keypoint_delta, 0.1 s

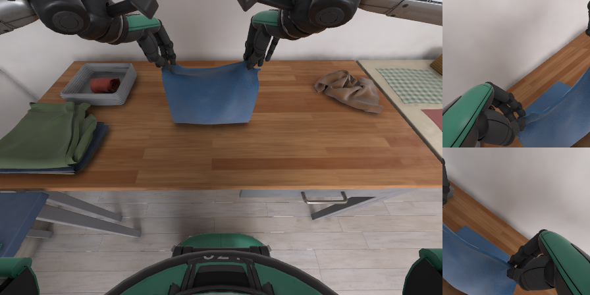R 71 216 390, -18 97 18, -17 -21 96, 0, tips 17 42 124, 23 53 126, 5 50 124, -13 47 122, -27 49 109. L -135 223 391, 17 97 19, -17 22 -96, 0, tips 19 -44 122, 25 -59 126, 4 -56 125, -13 -51 122, -27 -53 109. Base. Head 0 49. Camera 1268, 0 84 55, 100 0 0

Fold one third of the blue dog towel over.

R499514490501501490501503491t503534482i496478490m500492496r500500500l499500500 L500515490500501490500502490t501475487i495520491m500507496l500500500 B500500500 E499499
